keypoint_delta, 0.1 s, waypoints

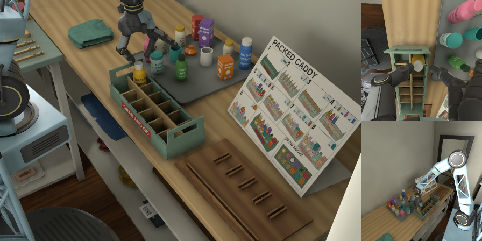R -143 821 1260, 3 100 5, 84 -5 55, 37, tips 0 -31 175, 30 125 157, 0 29 178, -30 125 157. Base. Camera 1778, 0 67 75, 100 0 0

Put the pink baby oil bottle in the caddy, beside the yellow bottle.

R510486604494500500509500493t500498500i500499500m500502500r500500500 B500500500
